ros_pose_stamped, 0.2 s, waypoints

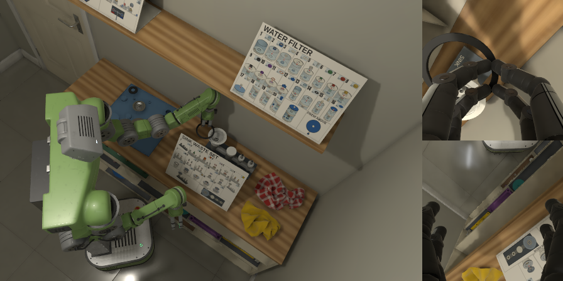R 363 -140 200, 1 0 -100, 0 100 0, 126, tips 18 -74 147, 18 74 147, -18 74 147, -18 -74 147. L 613 346 201, -2 0 -100, 14 99 0, 0, tips 19 5 146, 18 -8 147, -18 -9 147, -18 7 147. Base. Camera 274 -549 1775, 19 43 -88, 97 -20 12
right_pose: {position: {x: 0.3630, y: -0.1405, z: 0.2002}, orientation: {x: 0.000, y: 1.000, z: -0.001, w: 0.003}}
right_gripper: {position: 0.1261}
right_thumb: {thumb_x: 0.0184, thumb_y: -0.0738, thumb_z: 0.1467}
right_index: {index_x: 0.0184, index_y: 0.0737, index_z: 0.1467}
right_middle: {middle_x: -0.0184, middle_y: 0.0737, middle_z: 0.1467}
right_ring: {ring_x: -0.0184, ring_y: -0.0737, ring_z: 0.1467}
left_pose: {position: {x: 0.6127, y: 0.3456, z: 0.2014}, orientation: {x: -0.069, y: -0.998, z: -0.001, w: 0.010}}
left_gripper: {position: 0.0000}
left_thumb: {thumb_x: 0.0189, thumb_y: 0.0051, thumb_z: 0.1464}
left_index: {index_x: 0.0184, index_y: -0.0084, index_z: 0.1468}
left_middle: {middle_x: -0.0184, middle_y: -0.0095, middle_z: 0.1468}
left_ring: {ring_x: -0.0184, ring_y: 0.0072, ring_z: 0.1474}
base: {forward: 0.0000, left: 0.0000, turn_left: 0.000}

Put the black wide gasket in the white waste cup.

right_pose: {position: {x: 0.3630, y: -0.1407, z: 0.2001}, orientation: {x: 0.000, y: 1.000, z: 0.000, w: 0.000}}
right_index: {index_x: 0.0184, index_y: 0.0736, index_z: 0.1467}
right_middle: {middle_x: -0.0184, middle_y: 0.0736, middle_z: 0.1467}
left_pose: {position: {x: 0.6720, y: 0.3175, z: 0.1980}, orientation: {x: -0.025, y: -1.000, z: -0.002, w: 0.002}}
left_thumb: {thumb_x: 0.0188, thumb_y: -0.0016, thumb_z: 0.1431}
left_index: {index_x: 0.0184, index_y: 0.0024, index_z: 0.1419}
left_middle: {middle_x: -0.0184, middle_y: 0.0009, middle_z: 0.1421}
left_ring: {ring_x: -0.0184, ring_y: -0.0054, ring_z: 0.1416}
base: {forward: 0.0002, left: -0.0003, turn_left: 0.000}
